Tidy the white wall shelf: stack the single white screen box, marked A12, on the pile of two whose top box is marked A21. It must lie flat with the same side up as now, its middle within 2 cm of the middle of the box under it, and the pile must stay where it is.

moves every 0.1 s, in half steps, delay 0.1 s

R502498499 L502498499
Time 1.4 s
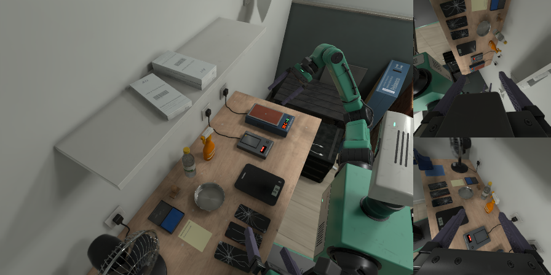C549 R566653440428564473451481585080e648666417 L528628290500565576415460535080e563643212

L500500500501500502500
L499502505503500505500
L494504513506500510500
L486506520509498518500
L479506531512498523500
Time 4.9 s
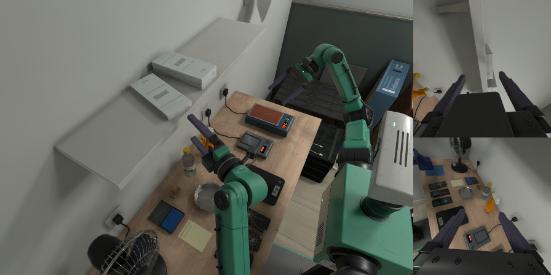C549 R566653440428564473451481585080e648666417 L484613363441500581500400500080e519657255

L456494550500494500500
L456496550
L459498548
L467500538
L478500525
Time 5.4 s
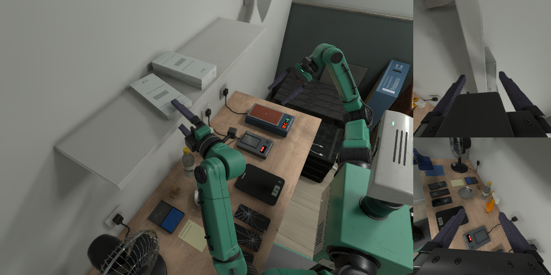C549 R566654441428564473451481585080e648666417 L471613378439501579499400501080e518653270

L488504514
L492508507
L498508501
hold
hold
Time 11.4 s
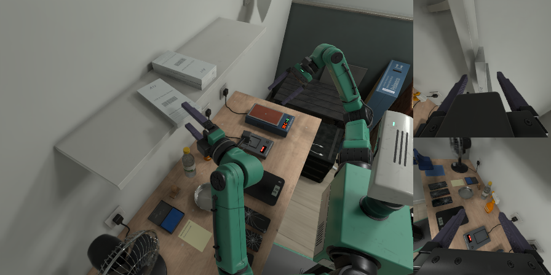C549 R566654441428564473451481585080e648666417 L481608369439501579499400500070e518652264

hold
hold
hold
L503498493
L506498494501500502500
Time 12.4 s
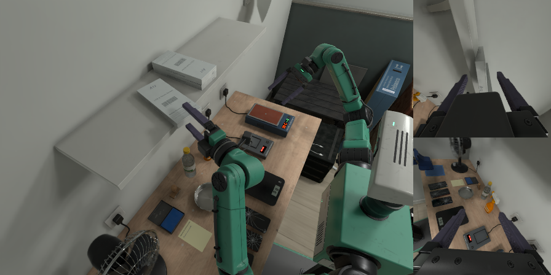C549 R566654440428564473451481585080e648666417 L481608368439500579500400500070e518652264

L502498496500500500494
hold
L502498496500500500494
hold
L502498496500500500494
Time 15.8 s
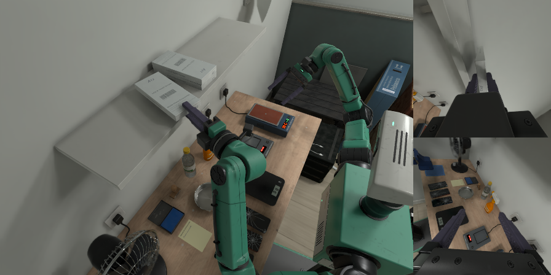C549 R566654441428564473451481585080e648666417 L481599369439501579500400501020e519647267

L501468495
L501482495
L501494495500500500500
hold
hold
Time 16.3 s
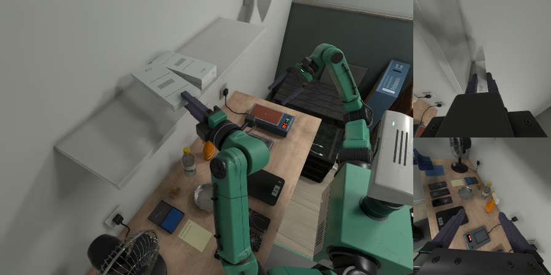C549 R566654441428564473451481585080e648666417 L482592368439500579500400500020e520643270

L506498506501498502500
L511498519501496502500
L519498540501492502500
L529500560500488500500
L536500574502486499500
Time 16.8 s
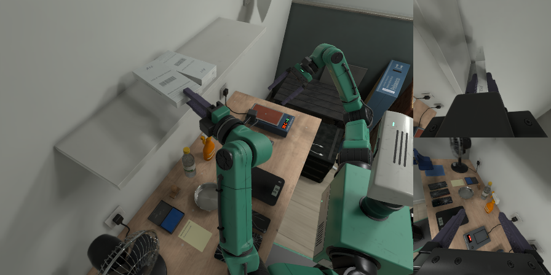C549 R566653440428564473451481585080e648666417 L483592373436500577501400500020e520641274

L539500584503486501500
L540500586501484502500
L539500584501484502500
L537500576500486500500e562462579
L531498563500488500500e567462565
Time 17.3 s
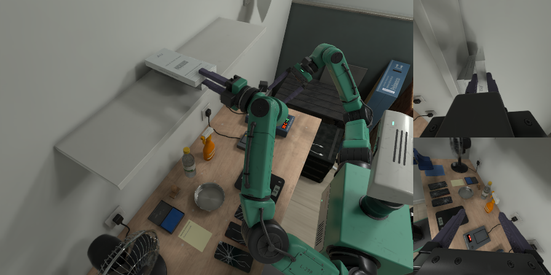C549 R566654441428564473451481585080e648666417 L493593397425500567500400500020e530631295

L523498542501492502500e556472546
L515498521501496502500e536486529
L505498504e517494516
hold
L501498495503500501500
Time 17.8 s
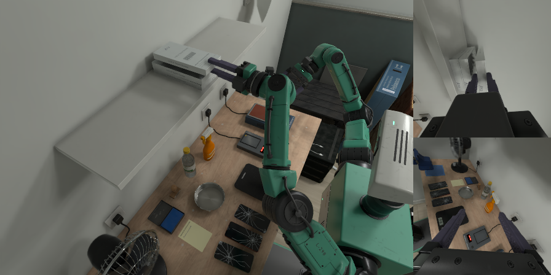C549 R566654441428564473451481585080e648666417 L498593409421500561500400500020e542625306

L502498496
hold
hold
hold
L508498490500500500500
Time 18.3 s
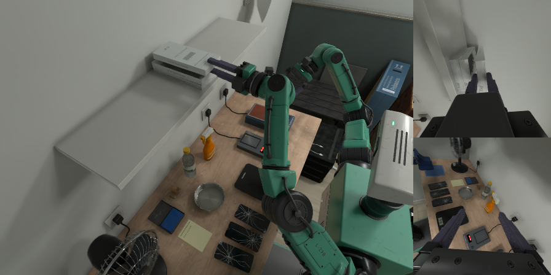C549 R566654441428564473451481585080e648666417 L498593409421499561500400499020e542625306

L513502487498500501500
L513510490e498494492
L508518493e498496492
L504516495e496500498
L501510497499500498514
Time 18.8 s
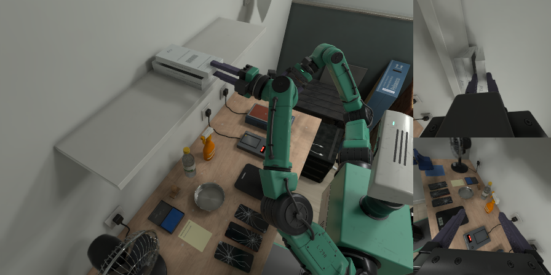C549 R566654440428564473451481585080e648666417 L500595408421500561501400500020e541624304

L501504497
hold
hold
hold
hold
L513498490
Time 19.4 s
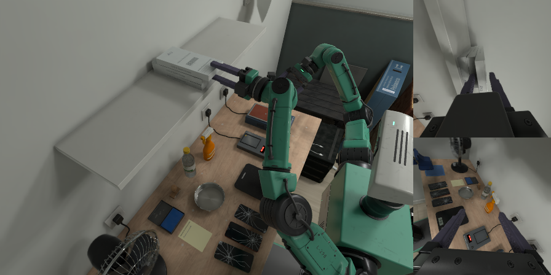C549 R566654441428564473451481585080e648666417 L500597408421501561500400501034e541624304

L523498484503502501500
L529496478
L529490478
L523476488
L512466500
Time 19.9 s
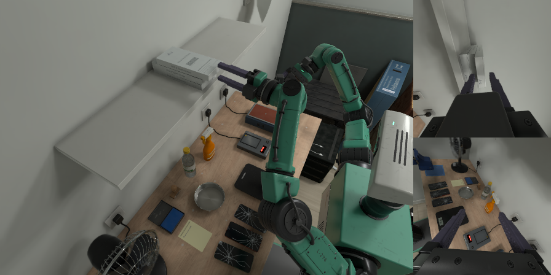C549 R566653440428564473451481585080e648666417 L506596404421499562500400500034e539623301

L498474508
L487486510
L485494507
L488496500
L493498500
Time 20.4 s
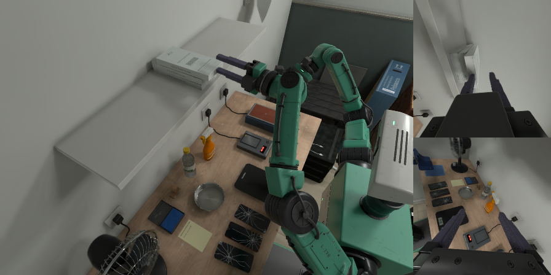C549 R566654441428564473451481585080e648666417 L504591407421500562500400500034e543621304

L493498500
L492498502
L490498503
L490498503
L492498502
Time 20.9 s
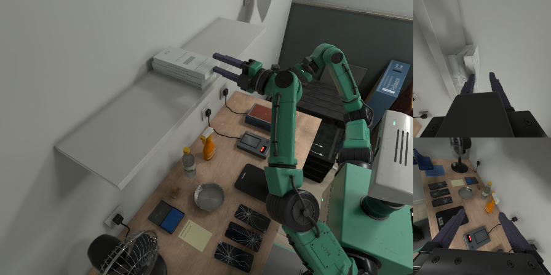C549 R566653441428564473451481585080e648666417 L502591408421500562500400500034e544622305

L492498502
L493498500
L496498498
hold
hold
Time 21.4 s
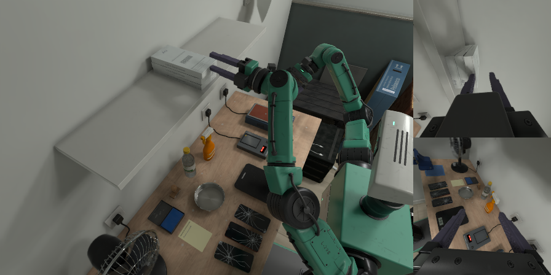C549 R566654441428564473451481585080e648666417 L499591410421500562500400500034e545622307

L508498490500500500503
L517498482500500500508
L532498471
L542500461500500500516
L545506454
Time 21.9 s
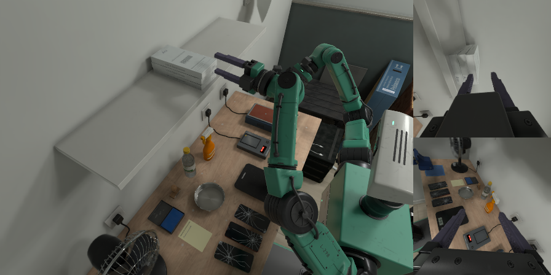C549 R566654441428564473451481585080e648666417 L504591406421500562500400500051e543621304

L543516451502500499513
L532530453
L518544456500500500511
L507550461
L501548467499498498504
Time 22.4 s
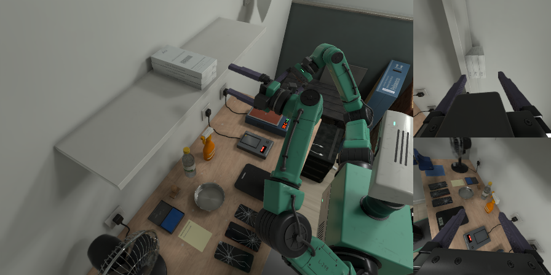C549 R566653440428564473451481585080e648666417 L513599394422499562501400499076e536621293

L501536474
L501520483
L504508491
hold
hold
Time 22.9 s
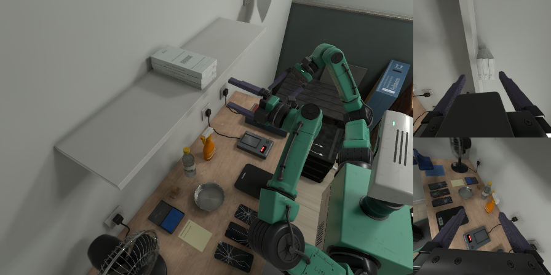C549 R566654441428564473451481585080e648666417 L513606390421499562500400499080e532623288

L500498496
hold
hold
hold
hold
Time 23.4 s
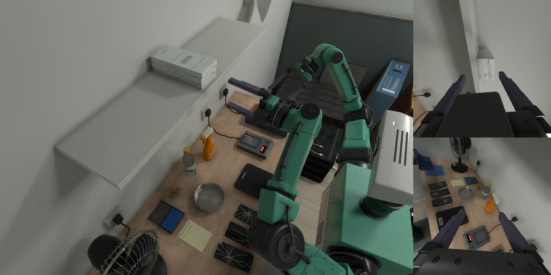C549 R566654441428564473451481585080e648666417 L513606390421500562500400500080e532623288

hold
hold
hold
hold
hold
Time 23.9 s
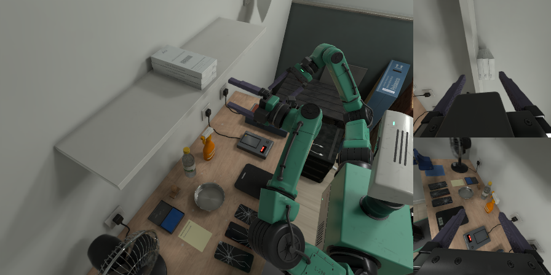C549 R566654441428564473451481585080e648666417 L513606390421500562500400500080e532623288

done
